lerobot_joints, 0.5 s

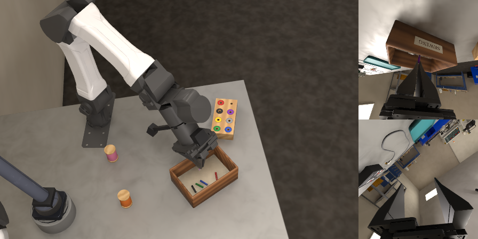R joints -57 -60 167 10 18 2, 270 -328 127, 95 27 -14, -18 87 46, 75. L joints 32 -3 125 22 86 -7, 355 111 62, 45 -36 -82, 64 76 1, 3. Camera 417 -472 1009, -10 60 -79, 100 5 -8
{"right_j1.pos": -57.5, "right_j2.pos": -60.0, "right_j3.pos": 166.8, "right_j4.pos": 10.1, "right_j5.pos": 18.5, "right_j6.pos": 2.3, "right_grip.pos": 100, "left_j1.pos": 31.6, "left_j2.pos": -2.8, "left_j3.pos": 125.5, "left_j4.pos": 22.2, "left_j5.pos": 85.7, "left_j6.pos": -7.5, "left_grip.pos": 4}

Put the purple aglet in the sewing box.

{"right_j1.pos": -57.5, "right_j2.pos": -60.0, "right_j3.pos": 166.8, "right_j4.pos": 10.1, "right_j5.pos": 18.5, "right_j6.pos": 2.3, "right_grip.pos": 100, "left_j1.pos": 30.5, "left_j2.pos": 4.4, "left_j3.pos": 123.1, "left_j4.pos": 23.5, "left_j5.pos": 83.4, "left_j6.pos": -13.2, "left_grip.pos": 0}
